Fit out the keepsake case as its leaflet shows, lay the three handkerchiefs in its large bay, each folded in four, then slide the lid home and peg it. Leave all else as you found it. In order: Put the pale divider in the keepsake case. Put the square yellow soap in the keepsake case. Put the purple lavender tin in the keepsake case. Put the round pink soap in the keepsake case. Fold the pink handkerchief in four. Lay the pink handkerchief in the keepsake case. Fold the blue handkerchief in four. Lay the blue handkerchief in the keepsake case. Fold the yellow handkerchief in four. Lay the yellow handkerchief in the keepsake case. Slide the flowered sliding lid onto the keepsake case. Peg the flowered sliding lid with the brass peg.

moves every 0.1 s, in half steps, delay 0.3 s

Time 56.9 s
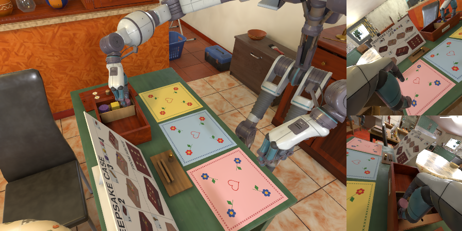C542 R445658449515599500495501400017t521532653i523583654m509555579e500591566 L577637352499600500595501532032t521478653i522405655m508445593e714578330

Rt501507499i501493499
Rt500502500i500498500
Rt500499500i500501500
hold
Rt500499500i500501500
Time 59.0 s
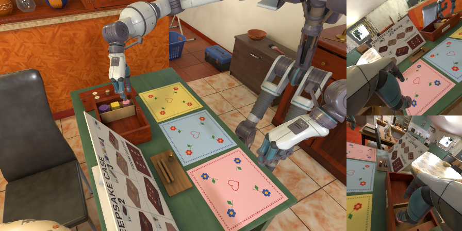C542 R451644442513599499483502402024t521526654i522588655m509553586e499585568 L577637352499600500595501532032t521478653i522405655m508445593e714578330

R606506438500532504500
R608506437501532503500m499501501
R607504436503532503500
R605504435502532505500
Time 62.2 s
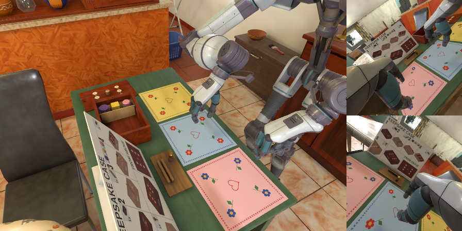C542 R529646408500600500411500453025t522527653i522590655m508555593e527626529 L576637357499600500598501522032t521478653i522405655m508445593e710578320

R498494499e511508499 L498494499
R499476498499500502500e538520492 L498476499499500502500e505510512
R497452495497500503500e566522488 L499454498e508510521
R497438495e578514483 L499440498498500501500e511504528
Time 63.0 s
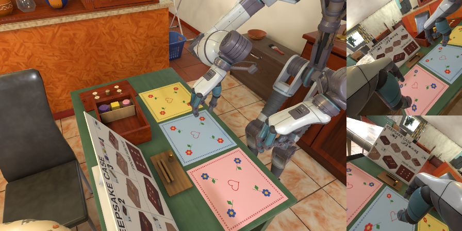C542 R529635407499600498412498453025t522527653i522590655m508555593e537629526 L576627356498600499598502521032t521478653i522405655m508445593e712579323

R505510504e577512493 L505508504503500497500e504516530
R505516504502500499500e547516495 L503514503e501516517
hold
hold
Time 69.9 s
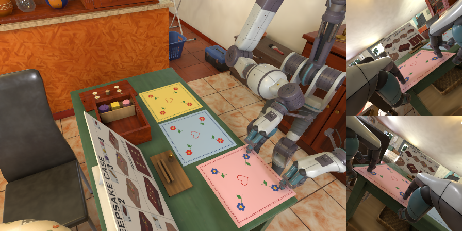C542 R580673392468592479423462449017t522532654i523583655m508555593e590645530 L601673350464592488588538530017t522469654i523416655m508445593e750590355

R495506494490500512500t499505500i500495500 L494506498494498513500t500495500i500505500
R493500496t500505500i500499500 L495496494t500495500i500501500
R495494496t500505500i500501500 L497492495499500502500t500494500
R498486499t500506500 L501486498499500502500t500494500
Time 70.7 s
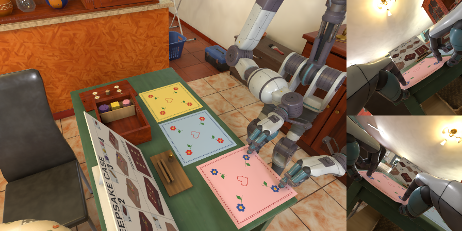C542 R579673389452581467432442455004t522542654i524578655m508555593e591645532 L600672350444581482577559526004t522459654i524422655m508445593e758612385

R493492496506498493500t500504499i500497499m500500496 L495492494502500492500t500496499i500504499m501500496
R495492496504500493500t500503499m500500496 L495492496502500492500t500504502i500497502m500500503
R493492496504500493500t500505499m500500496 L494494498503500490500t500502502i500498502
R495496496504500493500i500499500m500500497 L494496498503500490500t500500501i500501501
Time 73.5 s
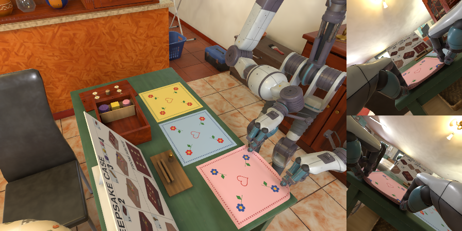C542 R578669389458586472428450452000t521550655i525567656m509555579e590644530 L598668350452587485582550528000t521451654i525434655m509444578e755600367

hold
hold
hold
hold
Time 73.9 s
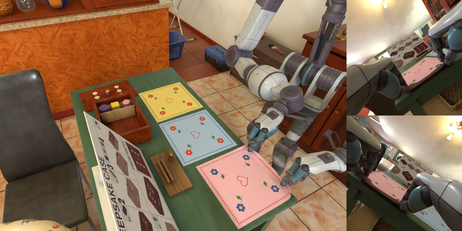C542 R578669389458586472428450452000t521550655i525567656m509556579e590644530 L598668350452587485582550528000t521451654i525434655m509444578e755600367

hold
hold
hold
hold
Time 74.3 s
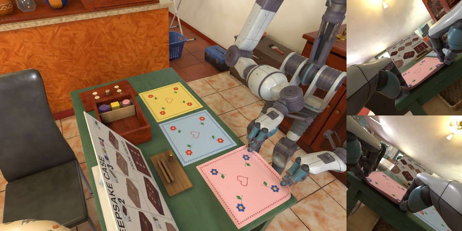C542 R578669389458586472428450452000t521551655i525567656m509556579e590644530 L598668350452587485582550528000t521451654i525435655m509444578e755600367

hold
hold
hold
hold
hold
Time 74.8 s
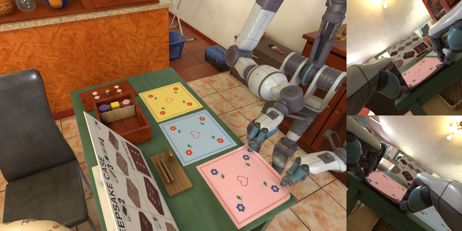C542 R578669389458586472428450452000t521551654i525567656m509556579e590644530 L598668350452587485582550528000t521451654i525435655m509444578e755600367

hold
hold
hold
hold
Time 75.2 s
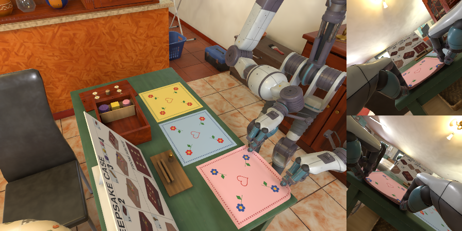C542 R578669389458586472428450452000t521551654i525567656m509556579e590644530 L598668350452587485582550528000t521451654i525435655m509444578e755600367

hold
hold
hold
hold
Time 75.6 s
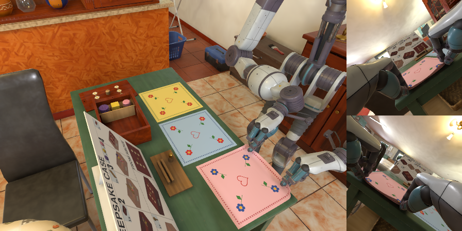C542 R578669389458586472428450452000t521551654i525567656m509556579e590644530 L598668350452587485582550528000t521451654i525435655m509444578e755600367

R511498505503500497500e498500499 L511498505501500496500e503478482
R526496512507500492500e506502502 L524496511503500490500
R546492522508500486500e520506504 L544492521504500485500
R562490530512500481500e532508505 L560492530506500479500
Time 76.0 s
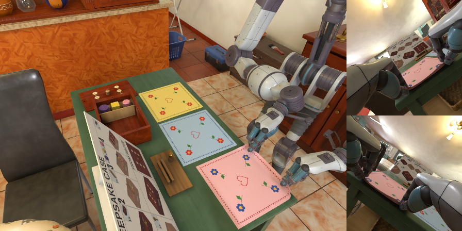C542 R578669389458586472428450452000t521551654i525567656m509556579e590644530 L598668350452587485582550528000t521451654i525435655m509444578e755600367

R571488535514500479500e539510503 L570492537507500475500
R570488533516500480500e540510499 L567490534507500475500
R555494526513500483500e534508497 L554494528506500479500
R535494516510500486500 L535492516505500483500
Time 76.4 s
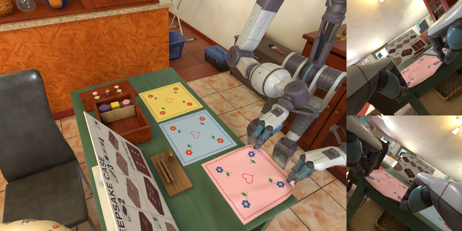C542 R586668393466591477424459450000t521551654i525567656m509556579e593645531 L606667354460591487586542529000t520450654i525434655m509444578e758588360

R511486505510500488500 L512488508504500485500
R493474494510500486500 L491476495505500483500
R471460483514500481500 L470462483507500477500e462490466
R455450477517500478500 L455450475510500474500e455514475
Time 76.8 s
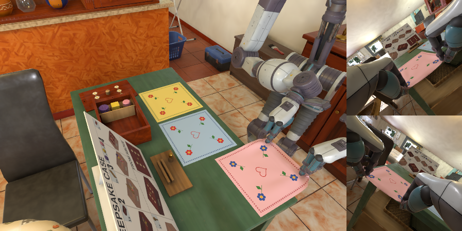C542 R598666399478597485420474446000t521551654i525567656m509556579e600647531 L618666360475596491591527531000t520450653i525434655m509444578e758572351

R437446467518502474500 L439446472511500470500e444552486
R424452461518502472500 L425452466511500468500e422594496
R409456453518500474500 L408456457511500470500e395628509
R404472451517500476500 L403472453511500470500e371642521
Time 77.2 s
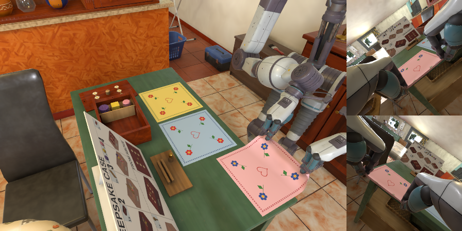C542 R594659397489599493418487445000t521551654i525567656m509556579e598647523 L614659357487599495594514532000t520450653i525434655m509444578e752572346

R400488450517500476500 L401488453508500471500e351628519
R400502450517500476500e436464425 L397502452508500471500e338590505
R403520453517500476500e402450443 L401520453509500469500
R409532455515500475500e379434459 L406530456508500471500
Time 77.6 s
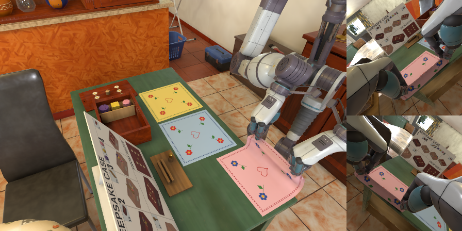C542 R578651389508600505417509445000t521551654i525567656m509556579e591644506 L599651349508600503594491532000t520450653i525434655m509444578e734594347

R419546464515502475500e382434470 L421544465506500473500
R436550471512502479500e402440478 L437550472505500476500
R456546481509502484500e427452487 L457548477503500482500
R472538488e444462498 L475538485503500490500
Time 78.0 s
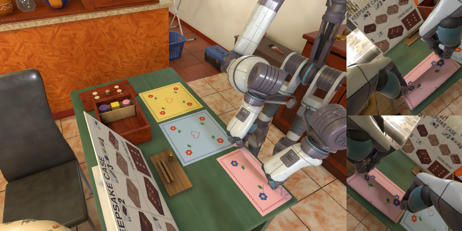C542 R561654380524595518421530447000t521552654i525567656m509556579e573634493 L580654340528595510590470530000t520450653i525434655m509444578e702607347

R485528494501500496500e463476506 L488526492
Re481490507 L496514499498500499500
R499506502
hold
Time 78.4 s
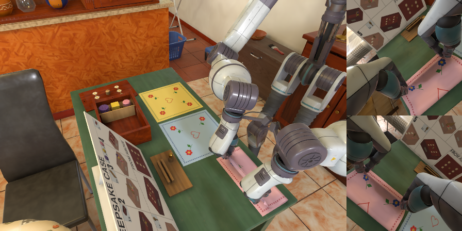C542 R551663375535590525425544450000t520552654i525567656m509556579e557624489 L570663336541590514585457529000t520450653i525434655m509444578e684609348

hold
hold
hold
hold
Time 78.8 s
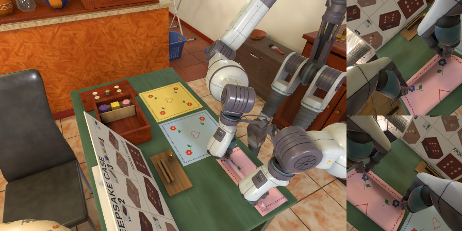C542 R550665375536590525425544450000t520552654i525567656m509556579e555622489 L570665336541590513585457529000t520450653i525434655m509444578e683610348

Rt502512496i502488496 Lt502490497i501510497
Rt501499499i500500499m500499504 Lt502502499i500498499m500501504
Rt501481500i498518501m500500507 Lt502519501i498481501m500499509
Rt502478499i497522500m500497511 Lt502528500i497473500m500501513
Rt501474499i497526498m500499510 Li497474500
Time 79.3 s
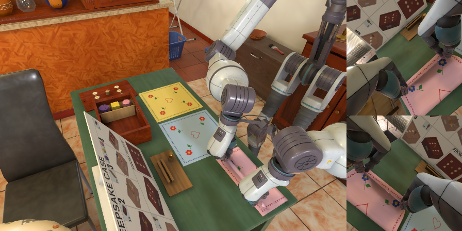C542 R550665375536590525425544450000t520551654i525567655m509556579e555623489 L570665336541590513585457529000t520450653i525434655m509445579e683610348

Rt500484499m500499505 Li498486498
Ri499508499m500501502 Lm500500502
Rm500501502
hold
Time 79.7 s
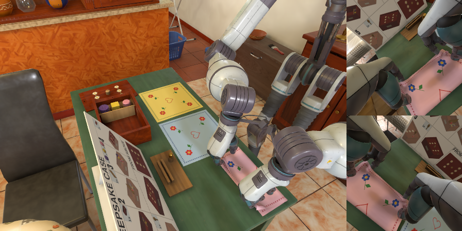C542 R550665375536590525425544450026t522526653i522590655m509553591e555623489 L570665336541590513585457529029t522476654i522408656m509446592e683610348

hold
hold
hold
R498500499498500501500 L498500499499500502500
R493500496494500507500 L493500496498500508500
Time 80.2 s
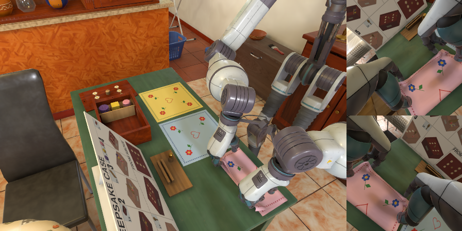C542 R550665375536590525425544450033t521521653i521595654m509554593e555623489 L570665336541590513585457529033t522479653i521405655m509446593e683610348

R485500494490502512500 L484500491496500515500
R476500489486502521500 L475500486492500527500
R470496487480500527500 L471494485489500537500
R472486490475500535500 L477478485487502544500
R474472503474500534500 L493466490487514544500
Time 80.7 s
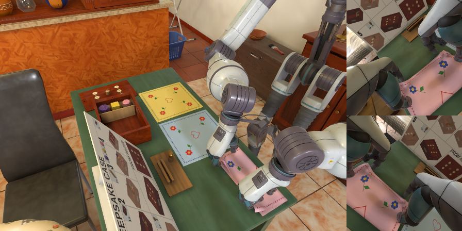C542 R549665374532592522423539449033t521521653i521595654m509554593e555623491 L568665335537592512587461530033t522479653i521405655m509446593e684610348

R471466542480500527500e479502579 L524470495492540529500
R462466583486500519500e472496604 L548486499497564512500
R452472609493500510500e469490620 L558496500499576502500
R448480616496500505500e473486623 L558500500502578499500
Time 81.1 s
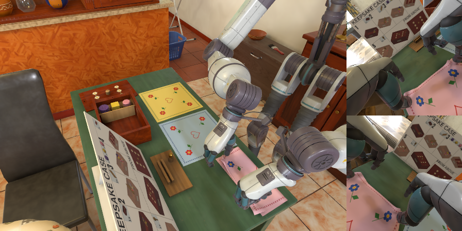C542 R542662372512599507418514445033t521521653i521595654m509554593e553624498 L562661332511599503595488528033t522479653i521405655m509446593e694612350

R447484618498500501500e473480623 L560502501503578497500
R449482612499500502500e476474618 L558500500503576497500
R455482599499500502500e483472603 L552508500502568494500
R464486581499500502500e488474584 L542512500501554496500
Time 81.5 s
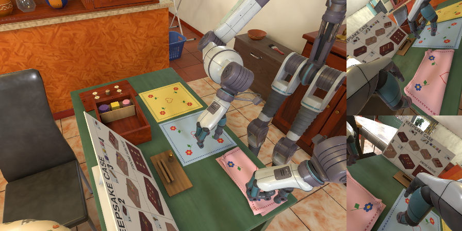C542 R533656390502600500417502444033t521521653i521595654m509554593e548622520 L573660332507600497598493481033t522479653i521405655m509446593e705602343

R476492555 L529522500501538496500
R484496533 L518526501503522497500
L506516500
R497498503 L502506499501502498500
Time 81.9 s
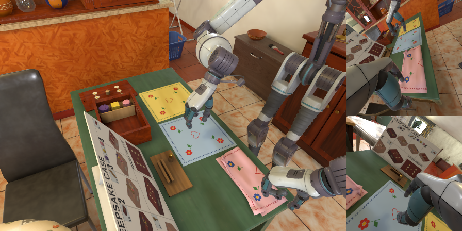C542 R523653410500600498417499444033t521521653i521595654m509554593e544617541 L583661332506600493579491439033t522479653i521405655m509446593e706597340

L500500500
hold
hold
L498508499
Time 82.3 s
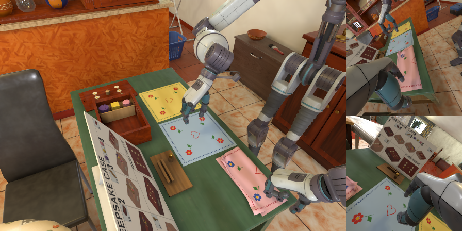C542 R521652415500600499417499444033t521521653i521595654m509554593e543616546 L585664332507600493573491432033t522479653i521405655m509446593e706597340

L497522497
R500502500 L497530497501502498500
L498530499
L500520500
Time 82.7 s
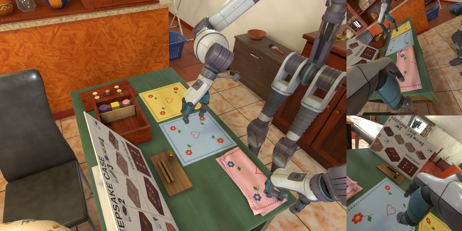C542 R521652415500600499417499444033t521521653i521595654m509554593e543616546 L585664332507600493573490432033t522479653i521405655m509446593e705598340

hold
hold
hold
hold
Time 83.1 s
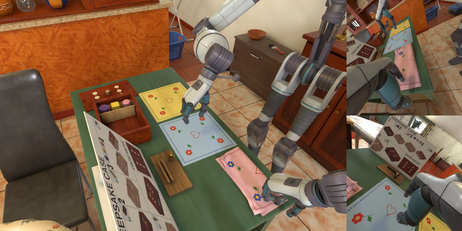C542 R521652415500600499417499444033t521521653i521595654m509554593e543616546 L584670331508600494572490431033t522479653i521406655m509446593e703600341

hold
Li500499500
L502504499
L507502492
L509502484
L514504475
L515504471
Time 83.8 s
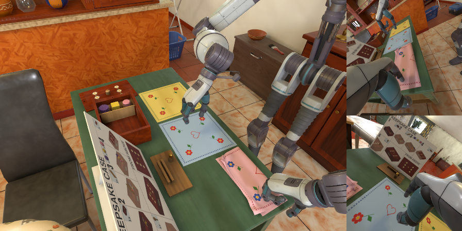C542 R521653415500600499417499444033t521521653i521595654m509554593e544616546 L584670331507600494572490431033t522479653i521405654m509446593e704600341

L515504471
L511504478i500502501
L508502488
Li500503500
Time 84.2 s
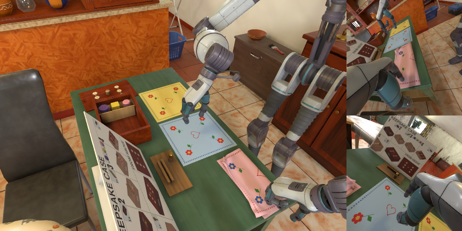C542 R521652415500600499417499444033t521521653i521595654m509554593e543616546 L586670327507600494572490431034t522479653i521404654m509446593e704599341

Li501504500
L501504498i501504499
Li501504500
L501508498511500512500t499496500i500506500
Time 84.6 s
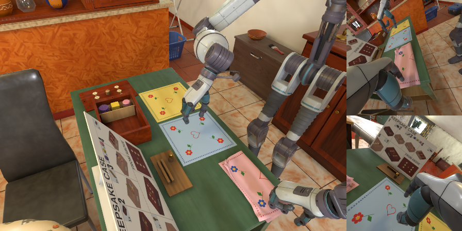C542 R521653415500600499417499444033t521521653i521595654m509554593e544616546 L588669325507600494572491431034t522479653i521403655m509446593e705598340

L501512498528498531500t499495500i500505500
L501516496542498543500t500495500i501506500
L500516494541498545500t500496500i501506500
L495514494536500540500t500496500i500506500
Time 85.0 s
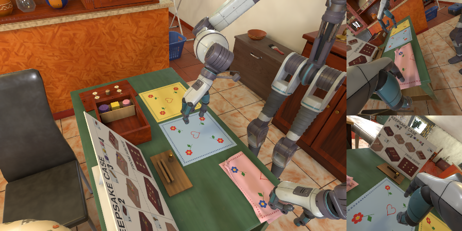C542 R521652415500600499417499444033t521521653i521595654m509554593e543616546 L587670325502600499572498431029t521477653i522409655m509446593e707600342

L494516498534500535500t500495500i500506500
L491516502530500532500t500495500i501506500
L489516501525500528500t500495500i501506500
L489510501519500520500t500495500i501506500
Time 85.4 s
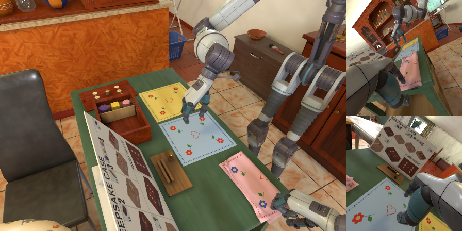C542 R521652415500600499417499444033t521521653i521595654m509554593e543616546 L586672325477595523569533435022t521473653i523415655m509446593e707607348

L493506504512500510500t500495500i500506500
L496498505t500495500i501506500
L498492506500500500500t500494500i500501500
L501486502t500494500
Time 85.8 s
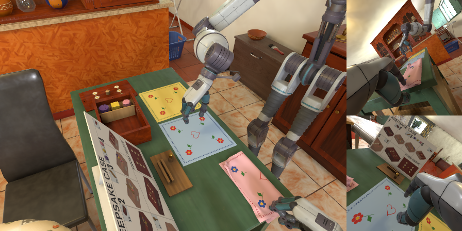C542 R521652415500600499417499444033t521521653i521595654m509554593e543616546 L584674326459582539560557443013t521467654i524422655m509446593e701615354

L502482501t500494500
L502482501498500499500t500499499i500502499
L501486504497500497500t500496499i501507499m500500499
L498488506495500494500t500494498i501508498m500500496
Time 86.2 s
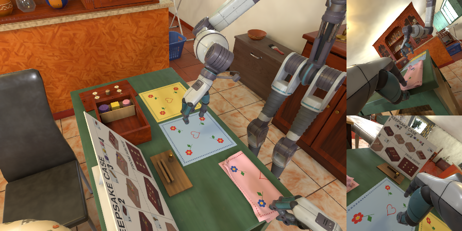C542 R521653415500600499417499444033t521521653i521595654m509554593e544616546 L583673327458581541559558444004t522460654i524425655m509446593e701615354

L498490506495500494500t500494498i501507498
L498492508495500494500t501495499i501505499m500500496e511486491
L498494508493500494500i500502500m500500496
L497494503493500494500i500502499m500500496
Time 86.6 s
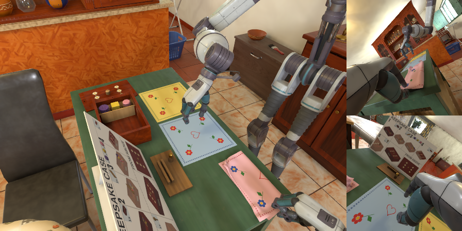C542 R521652415500600499417499444033t521521653i521595654m509554593e543616546 L584670327460583539560556443000t522456653i525431654m509446592e704614353

L499498504495500494500t501495499i501504499m500500496
Li501505499m500500496
Lt501495499m500500496
L500500500t501494498i501506498m500500496
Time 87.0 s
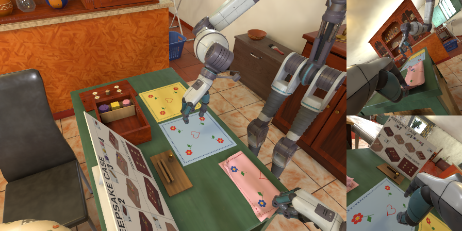C542 R521652415500600499417499444033t521521653i521595654m509554593e544615546 L583668328463586535562551441000t522453652i525433654m509446586e706611352

Lt501493498m500499497
Li501506498m500499498
Lt500493498
hold
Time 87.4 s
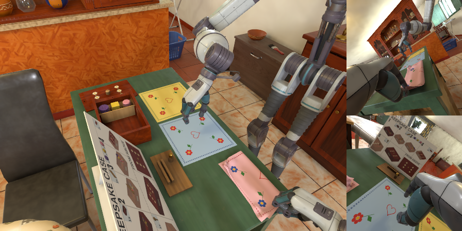C542 R521652415500600499417499444033t521521653i521595654m509554593e544616546 L583668329464587534563550440000t522453653i525434654m509445581e706611351

L499498502499500498500
L496490505495500494500
L492478512489500488500
L484458527479502479500
L475444543471504471500
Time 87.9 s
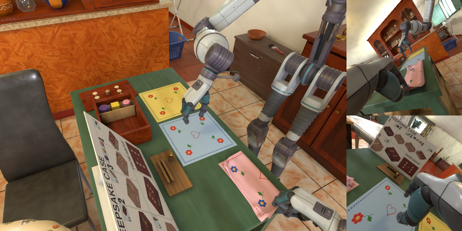C542 R521652415500600499417499444033t521521653i521595654m509554593e544616546 L583668329465587534564549440000t522453653i525434654m509444579e706611351

L463436562468506468500
L455442577468508468500
L450452586469508470500
L447462589472508473500
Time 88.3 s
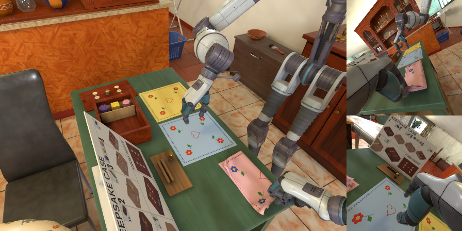C542 R521652415500600499417499444033t521521653i521595654m509554593e544615546 L580660334480596520569528433000t522453653i525434654m509444579e708605346

L448478593472508475500
L446490595472510475500
L447506597470510475500
L448518593470508475500
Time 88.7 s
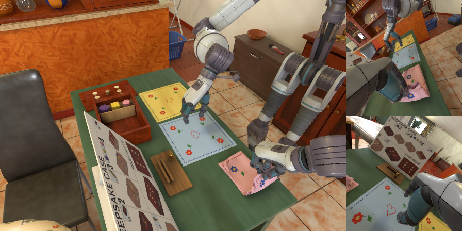C542 R521653415500600499417499444033t521521653i521595654m509554593e544616546 L571651351501600499568499426000t522453653i525434654m509444579e698599340

L453530584470508475500
L458538573469506477500
L466544559473506480500
L477546545479504486500
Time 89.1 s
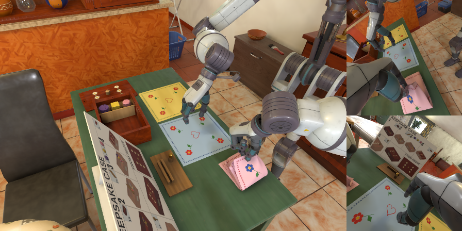C542 R521653415500600499417499444033t521521653i521595654m509554593e544616546 L561653369518596478561472426000t522453653i525434654m509444579e677601342

L485538529488504490500
L491528516495502496500
L496514505
L499506502
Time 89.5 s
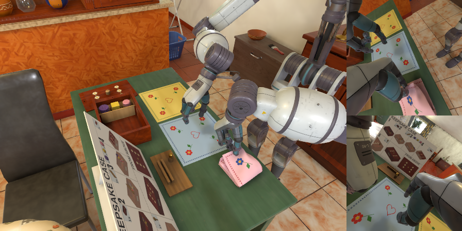C542 R521653415500600499417499444033t521521653i521595654m509554593e544616546 L555662379529588462553452430000t522453653i525434654m509444579e659604348

hold
hold
hold
hold
hold
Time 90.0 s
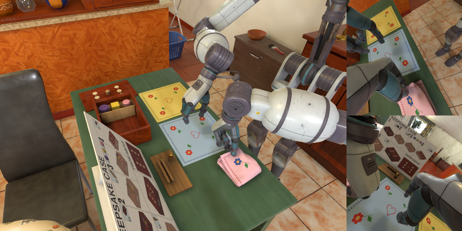C542 R521652415500600499417499444033t521521653i521595654m509554593e544615546 L555664380530587460552450430000t522453653i525434654m509444579e656606350

Lt500501500i499498500m500500503
Lt499515501i497483501m500502508
Lt499525501i496473501m500500510
Lt500523500i497476500m500500509
Lm499500506
Lm499500503
Lm500500502
